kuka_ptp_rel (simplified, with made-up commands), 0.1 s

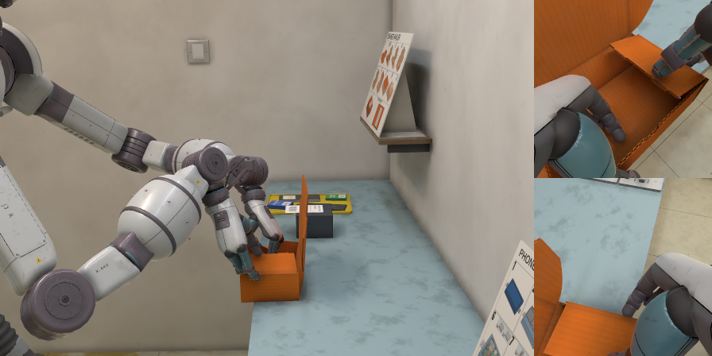R joints 45 22 -36 113 11 -115 150, 660 -119 852, 48 34 -81, -17 -86 -47, 33, tips 21 21 153, 22 95 155, 9 54 93. L joints 67 33 -62 91 68 -67 24, 659 11 791, -46 -17 -87, -79 53 31, 25, tips 22 -26 153, 23 -88 154, 9 -54 92. Torso joints 495. Base. Camera 504 -1457 1388, 14 96 -24, 99 -15 -3

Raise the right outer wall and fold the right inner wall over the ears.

R: PTP_REL {A1 4.37, A2 2.56, A3 -6.15, A4 -0.60, A5 3.87, A6 0.16, A7 4.40}
R: GRIP(28.8)
R: SET_thumb({thumb_x 0.4, thumb_y 3.8, thumb_z -0.2})
R: SET_middle({middle_x 0.0, middle_y 0.0, middle_z -1.1})
L: PTP_REL {A1 0.15, A2 0.04, A3 0.04, A4 0.22, A5 -0.07, A6 -0.12, A7 0.18}
L: GRIP(25.1)
SET_torso({t1 -1.0})
